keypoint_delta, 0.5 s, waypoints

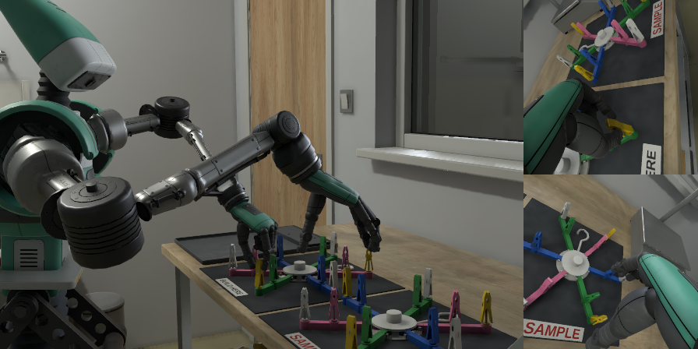R 122 253 1023, 0 100 0, 99 0 15, 96, tips 15 -12 123, 21 106 124, 4 106 125, -13 107 122, -28 104 102. L -15 367 1316, 5 100 -1, -83 5 56, 6, tips 15 -32 124, 16 -63 126, 7 -45 63, -10 -42 56, -22 -41 51. Base. Camera 441, 0 13 99, 100 2 0

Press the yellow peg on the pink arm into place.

R500501500 L495433498484499505496500497t500505501i499495499m500501509r500501507l500502507 B500500500
